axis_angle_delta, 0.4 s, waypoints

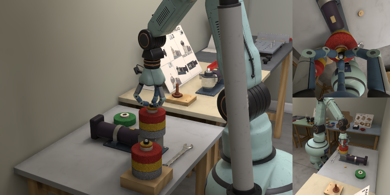R 335 -99 193, 1 0 -100, -78 -62 -1, 21, tips 0 -19 131, 16 9 131, -16 9 131. Base. Camera -313 1078 747, 46 -81 -36, -87 -49 -2

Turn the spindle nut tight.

position: 0.0 0.0 0.0; rotation: -0.01 0.00 1.00 51.1; gripper: 2.4; thumb: 0.0 -0.1 0.1; index: 0.1 0.1 0.1; middle: -0.1 0.1 0.1
base: 0.0 0.0 0.0
